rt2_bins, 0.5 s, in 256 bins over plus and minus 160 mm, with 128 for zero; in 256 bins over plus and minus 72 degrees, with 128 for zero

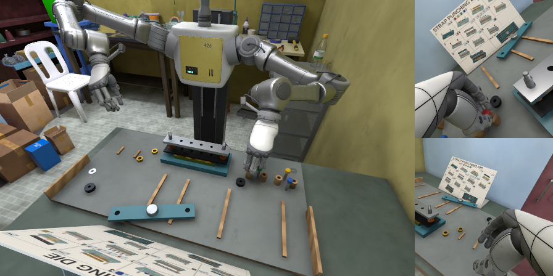R 552 -190 152, 0 34 -94, 98 16 6, 31, tips 15 27 134, 26 75 135, 7 74 136, -11 43 71. L 637 324 66, 0 0 -100, -100 8 0, 7, tips 17 -39 134, 26 -62 136, 7 -63 135, -10 -44 69. Base. Camera 1085 298 517, -75 -20 -63, -27 96 2

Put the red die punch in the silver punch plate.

0 128 128 128 128 128 128 179 128 128 128 128 128 128 128 128 128 128 128 128 128 125 157 129 127 127 255 128 129 128 128 129 128 128 128 128 128 128 124 128 128 128
